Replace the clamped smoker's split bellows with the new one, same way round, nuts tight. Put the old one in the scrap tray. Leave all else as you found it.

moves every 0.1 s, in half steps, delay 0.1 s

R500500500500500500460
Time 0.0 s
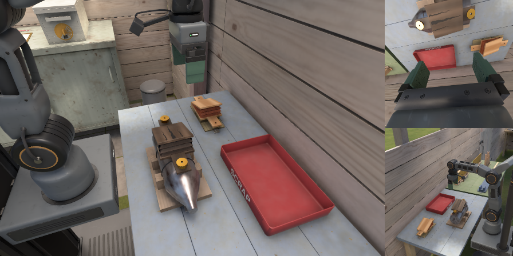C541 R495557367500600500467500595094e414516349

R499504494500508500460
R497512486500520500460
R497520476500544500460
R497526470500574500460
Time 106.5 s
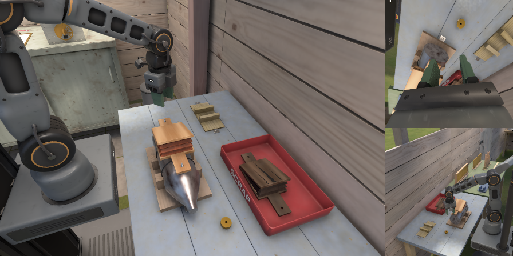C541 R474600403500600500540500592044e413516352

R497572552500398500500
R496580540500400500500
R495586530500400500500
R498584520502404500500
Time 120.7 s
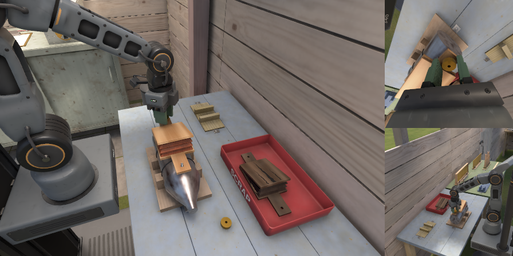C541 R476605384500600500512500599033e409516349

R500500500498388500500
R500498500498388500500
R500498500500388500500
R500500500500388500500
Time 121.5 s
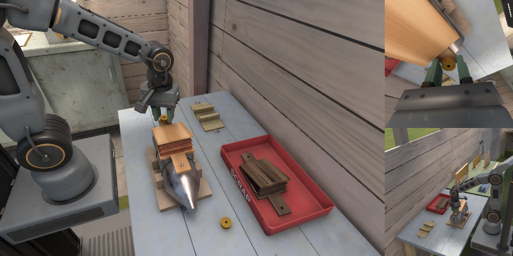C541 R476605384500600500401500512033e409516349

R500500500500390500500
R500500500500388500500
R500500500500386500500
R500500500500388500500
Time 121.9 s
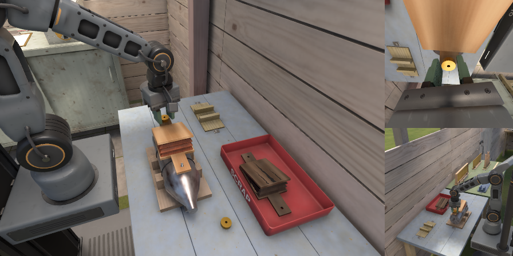C541 R476605384500600500431500427033e409516349

R500498500500388498500
R500498500500390498500
R500500500500404500500
R500500500498424500500
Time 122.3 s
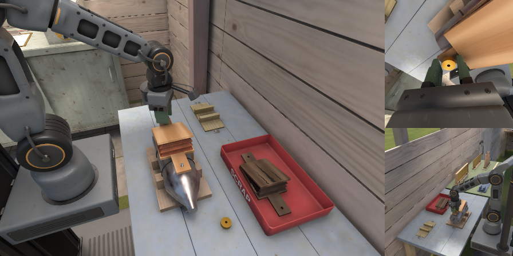C541 R476604384500600500496500400033e409516349

R500500500500456500500
R500500500500484500500
hold
R500500500500500500467
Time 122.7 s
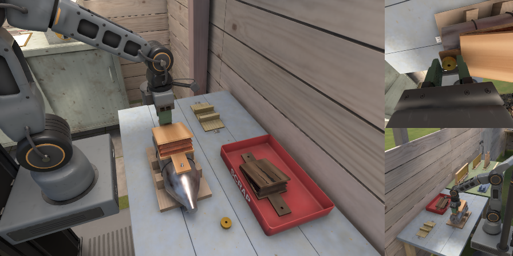C541 R476604384500600500533500405033e409516349

hold
hold
hold
hold
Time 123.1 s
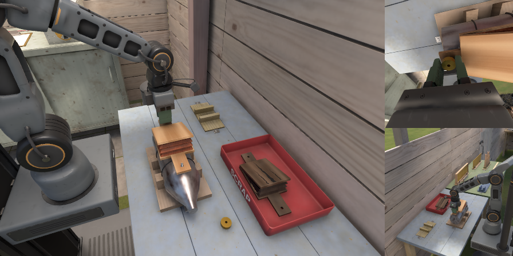C541 R476604384500600500533500405027e409516349

hold
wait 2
R500500500500532500500
R500500500500564500500
R500500500500588500500
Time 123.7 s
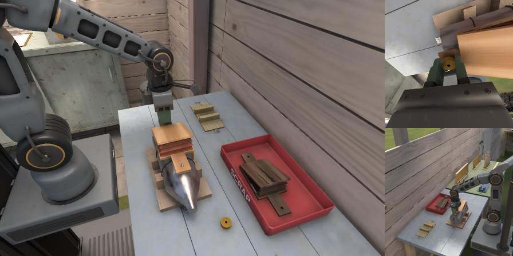C541 R476604384500600500517500401027e409516349

R500500500500604500500
R500500500500612500500
R500500498500610500500
R500500498500612500500
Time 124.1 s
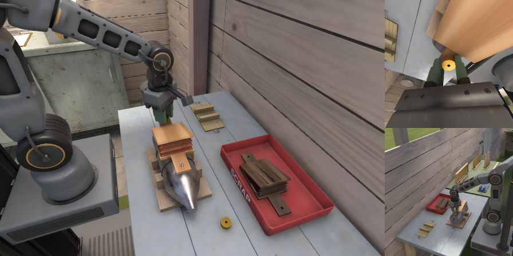C541 R476605384500600500436500423027e409516349

R500500498500612500500
R500500498500612500500
R500500498500614500500
R500500498500614500500
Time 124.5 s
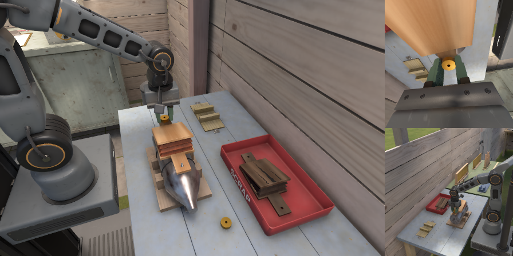C541 R476605384500600500400500495027e410516349

R500500498500612500500
R498500498500612500500
R498500498500612500500
R498500498500612500500
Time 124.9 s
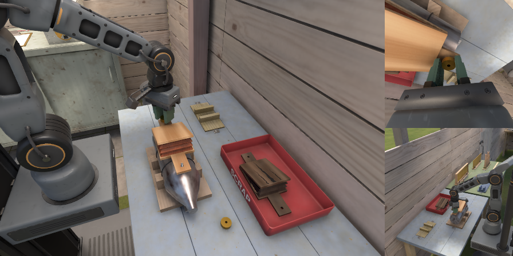C541 R476605384500600500423500564027e410516349

R498500498500612500500
R498500498500614500500
R498500498500612500500
R498500500500610500500
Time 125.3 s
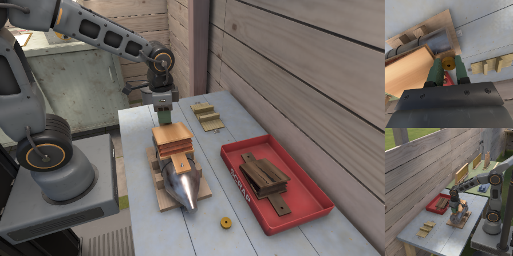C541 R476605384500600500505500600027e410516349

R498500500500614500500
R498500500500612500500
R498500500500614500500
R498500500500612500500
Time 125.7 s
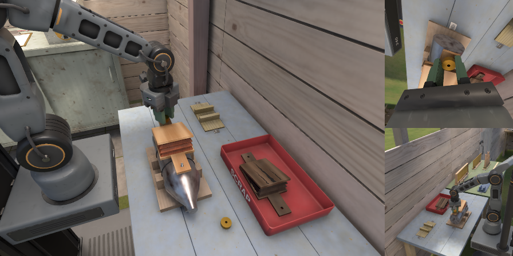C541 R476605384500600500578500562027e409516349

R498500500500610500500
R498500500500612500500
R500500500500614500500
R500500500500610500500
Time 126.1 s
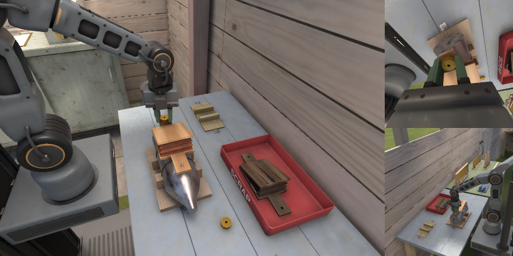C541 R476605384500600500599500485027e409516349

R500500500500610500500
R500500500500596500500
R500500500500578500510
R500500500500546500506
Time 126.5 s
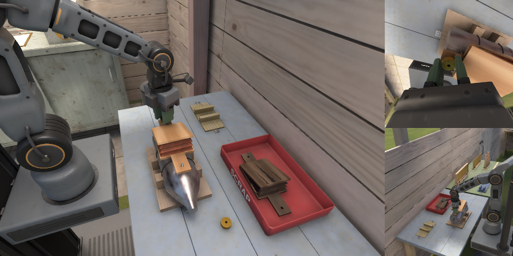C541 R476605384500600500570500428027e409516349

hold
hold
hold
hold
